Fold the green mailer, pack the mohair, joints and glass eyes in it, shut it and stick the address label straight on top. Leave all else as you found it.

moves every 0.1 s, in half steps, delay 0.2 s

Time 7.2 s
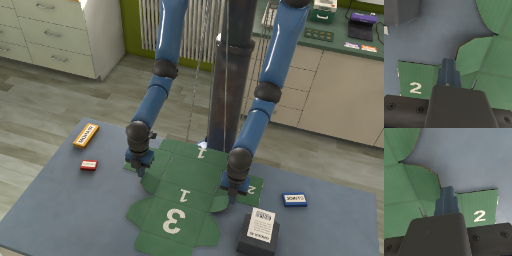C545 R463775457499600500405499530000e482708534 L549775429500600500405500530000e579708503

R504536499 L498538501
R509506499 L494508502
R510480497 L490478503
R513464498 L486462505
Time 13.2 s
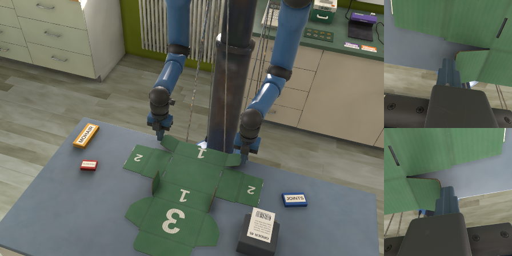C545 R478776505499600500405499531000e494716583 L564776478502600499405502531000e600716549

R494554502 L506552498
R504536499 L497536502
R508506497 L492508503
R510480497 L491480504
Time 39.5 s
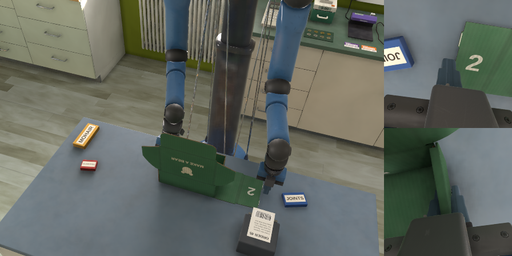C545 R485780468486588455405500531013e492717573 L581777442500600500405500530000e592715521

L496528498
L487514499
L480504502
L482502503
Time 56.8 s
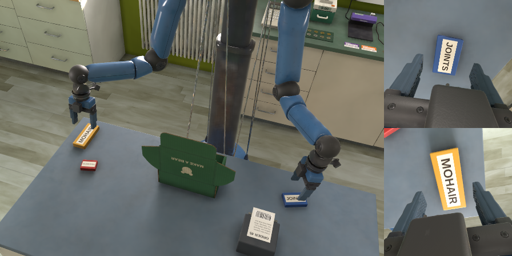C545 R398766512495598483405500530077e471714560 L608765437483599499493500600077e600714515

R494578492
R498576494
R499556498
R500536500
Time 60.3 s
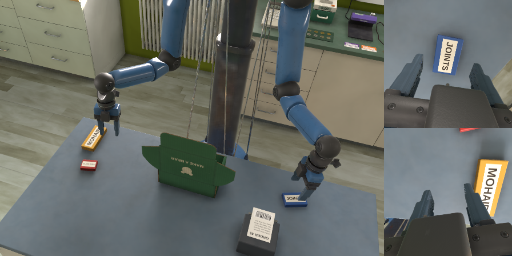C545 R424765501499598482400500507054e485716565 L608765437483599499493500600077e600714515

R434498525501520502500
R478498511501508502500
hold
hold
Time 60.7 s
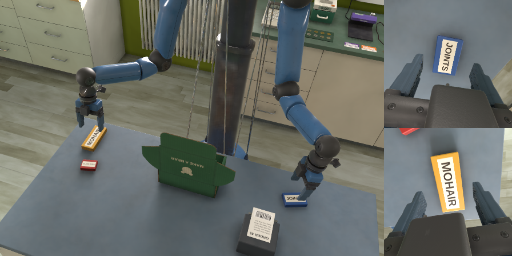C545 R406765508496598483403500525077e476715561 L607765437483599499493500600077e600714515

hold
hold
R499542498
R500578497500502500500
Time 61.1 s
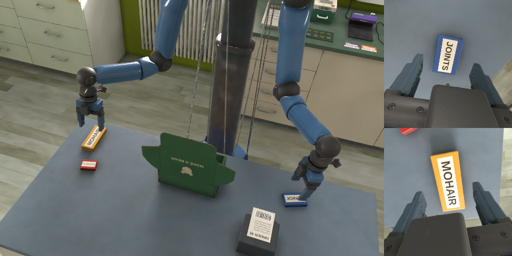C545 R407765508495598483403500526077e476715561 L608765437483599499493500600077e600714515

R502576499
R503556500
R501536502
R501522502
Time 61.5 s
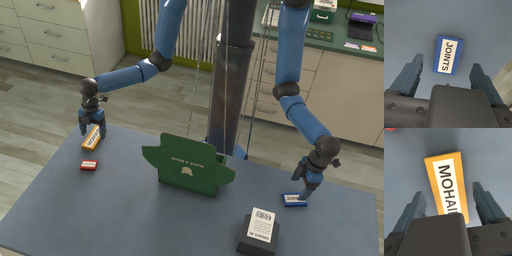C545 R407779508495598483404500527077e476715561 L608765437483599499493500600077e600714515

R500510500
R500502500
hold
R500498500500500500472
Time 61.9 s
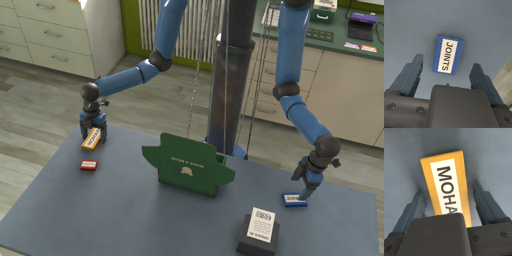C545 R407783508495598483404500527077e476715561 L608765437483599499493500600077e600714515

hold
hold
hold
hold
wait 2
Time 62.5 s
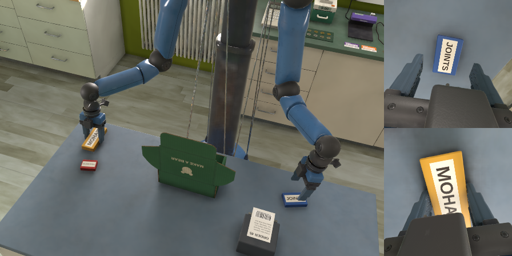C545 R407783508495598483404500527054e476715561 L608765437483599499493500600077e600714515

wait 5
R501458502
R509422499500498500500
R547432483500488500500
R588460469502476499500
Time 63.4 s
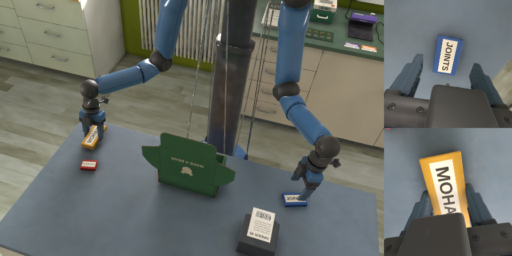C545 R407777508495598483404500527053e477715561 L608765437483599499493500600077e600714515

R607472460502470499500
R609474459499468498500
R611474460499468498500
R611474460499470498500
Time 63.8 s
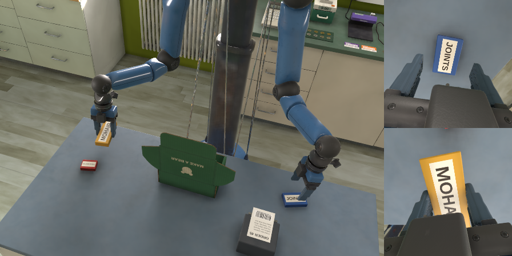C545 R425768501498599483400499509053e484716564 L608765437483599499493500600077e600714515

R610474461499470498500
R610474461499470498500
R610474461502468499500
R610474461502468499500
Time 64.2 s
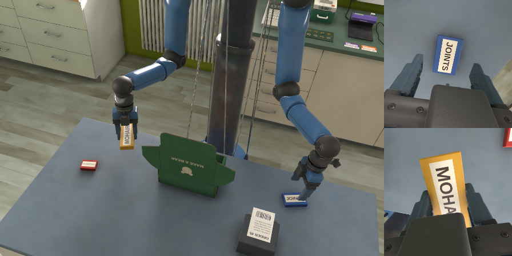C545 R449762492502598483401499487053e490717569 L608765437483599499493500600077e600714515

R610478458499466498500
R611482460499462498500
R610490458499456498500
R612500457500450497500
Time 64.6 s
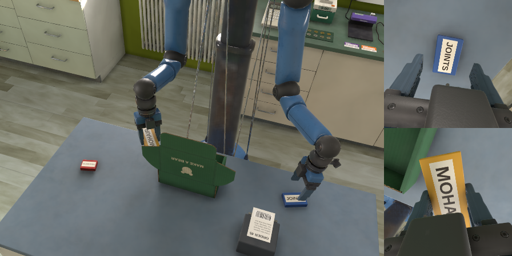C545 R473757483505599484407499463053e491717568 L608765437483599499493500600077e600714515

R611504455500444497500
R611506455499440498500
R611508455499440498500
R604508460500446500500
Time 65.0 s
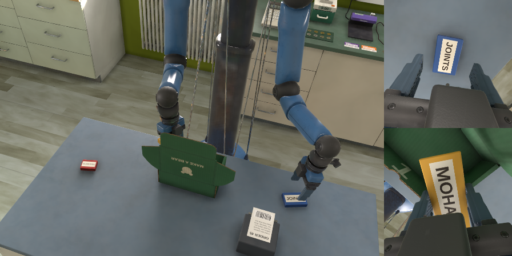C545 R496757474512599488428500430053e491716561 L608765437483599499493500600077e600714515

R566504475500466500500
R526500491
hold
R498500501
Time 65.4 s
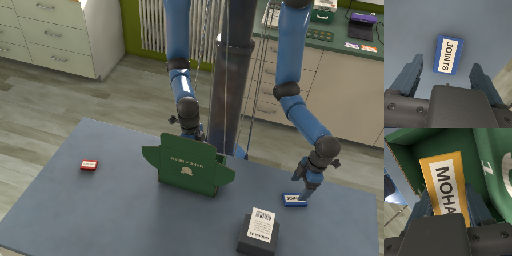C545 R514758467514599492453500412053e495714550 L608765437483599499493500600077e600714515

R498504501
R498528501
R497554500
R497566500
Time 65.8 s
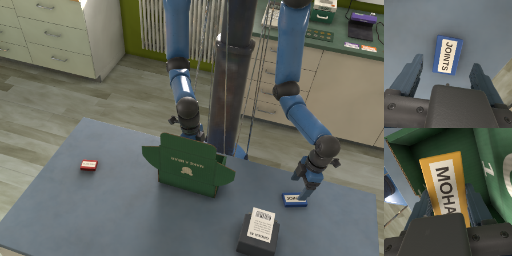C545 R514759467515598491453499412053e495714550 L608765437483599499493500600077e600714515

R498566501
R498566501
R498562501
R498542501
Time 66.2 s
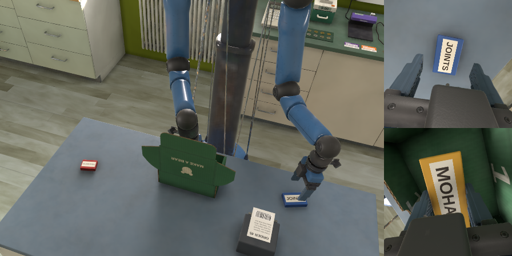C545 R513774467515599492453500412053e494715551 L608765437483599499493500600077e600714515

R500522500500500500513
hold
R501502502
R501500502
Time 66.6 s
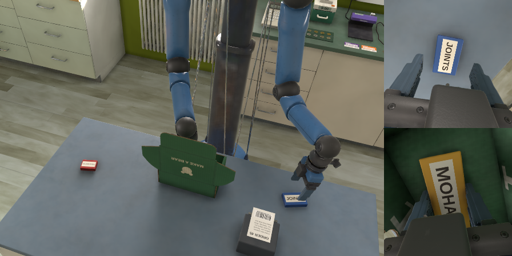C545 R513782467515599492453500412054e494714551 L608765437483599499493500600077e600714515

hold
hold
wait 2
R500454500 L503502500502500482500
R500408500 L503504500502500464500
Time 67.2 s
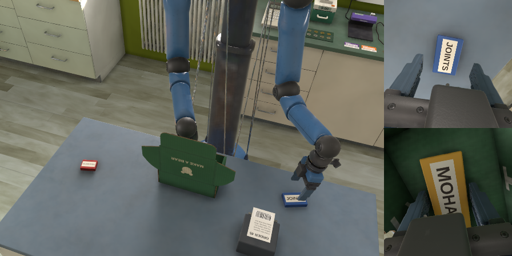C545 R513782467515599492453500412066e494714551 L608765437483599499493500600077e600714515

R498390501 L500502500501500474500
R490398503497502500515
R450430509484516502500 L500498500499500498500
R407464518470532502500
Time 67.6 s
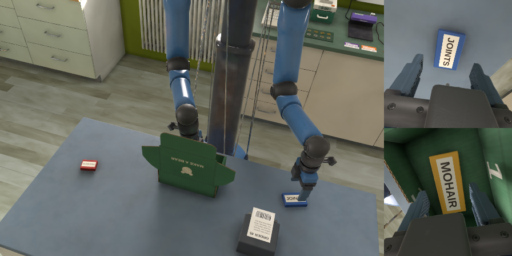C545 R513764467515598491453499412066e494715551 L608766437500600500493500600077e598714516

R383478525462538502500
R377480527461540504500 L500498503
R375480525460540506500
R376480523462540505500
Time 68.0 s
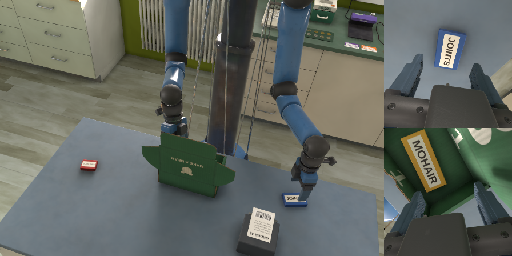C545 R493755471509594467435480427081e492717566 L608766437500600500493500600077e598714516

R376486520471542504500
R376496513486542500500
R376512503505538494500
R375524494523538488500
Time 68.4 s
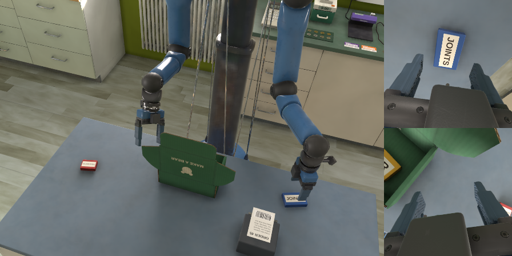C545 R466752476493584446418465456081e495716583 L608765437500600500493500600077e598714516

R377530490533538484500
R380532487537536483500
R383530488539534482500
R387528490539534482500
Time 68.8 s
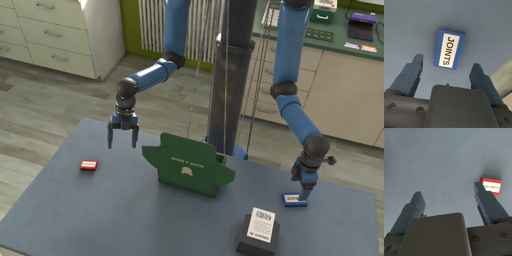C545 R440758475489592464405479476081e489717567 L608766437500600500493500600077e598714516

R397524493536532484500
R408522492530530486500
R431514493522522489500
R466506497511510495500
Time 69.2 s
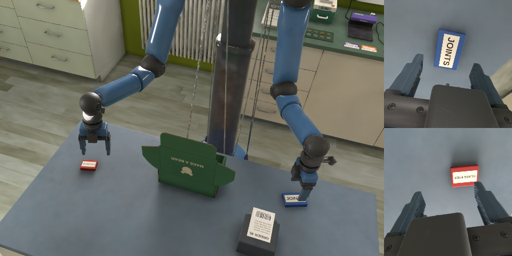C545 R416764472497600492400496497081e470709542 L608766437500600500493500600077e598714516

hold
hold
hold
hold
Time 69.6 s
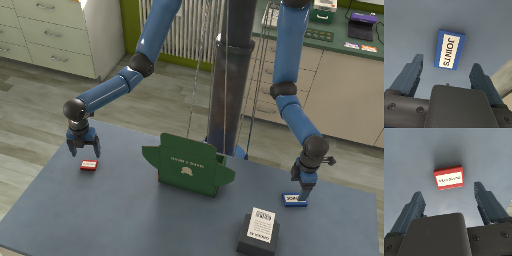C545 R409766472501600500400501504081e460702533 L608766437500600500493500600077e598714516

hold
hold
L502500499
hold
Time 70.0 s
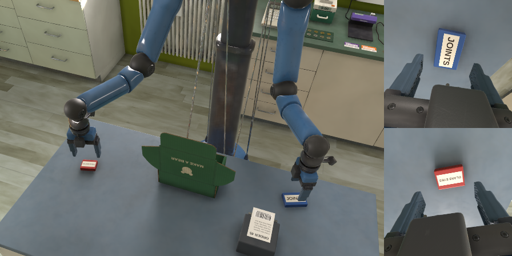C545 R410766472500600500400500504081e461703534 L608766437500600500493500600077e598714516

hold
hold
L504540502
R498500501 L507578503
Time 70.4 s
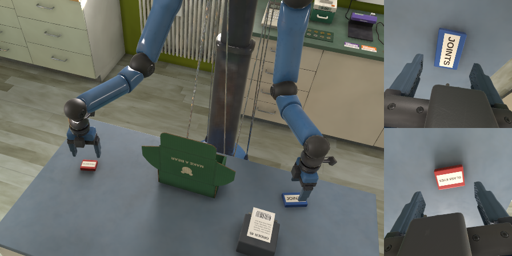C545 R410766472500600500400500504081e461703534 L608766437500600500493500600077e598714516

L504578502
L501556502
L500536500
L500522500
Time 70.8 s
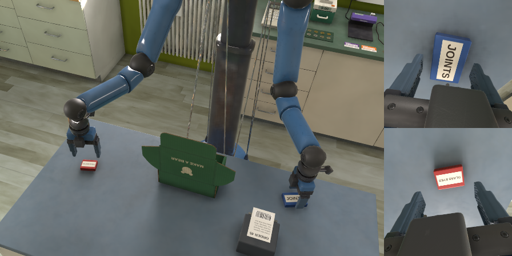C545 R410766472500600500400500504081e461703534 L609778437500600500493500600077e598714516

L500508500
hold
L500500500500500500472
L500500500
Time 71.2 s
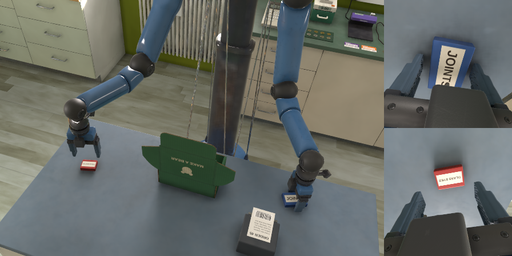C545 R410766472500600500400500504081e461703534 L609784437500600500493500600077e598714516

hold
hold
hold
hold
hold
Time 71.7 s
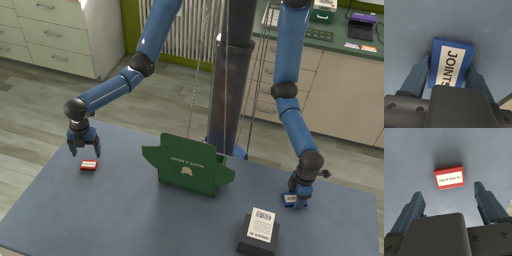C545 R410766472500600500400500504081e461703534 L609784437500600500493500600060e598714516

hold
L500500500500500500494
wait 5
L500458500
L492422503498500501500
L454422511486502505500
L412442519473502510500
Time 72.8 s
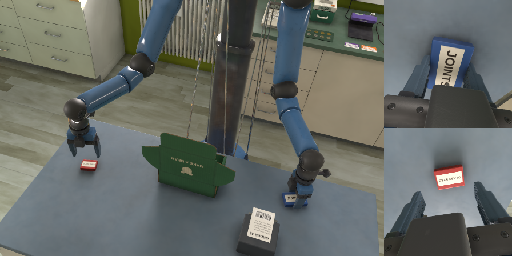C545 R410766472500600500400500504081e461703534 L609780437500600500493500600054e598714516

L394450524464500511500
L390450525462500512500
L390448525464502511500
L390450525465502513500
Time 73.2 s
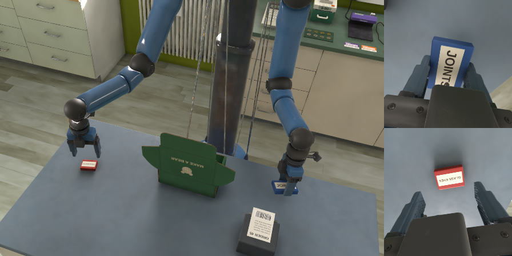C545 R410766472500600500400500504081e461703534 L594766440495598482493518598054e595716531

L390452525465502513500
L390454525469502512500
L389468530487502507500
L386488537504502499500
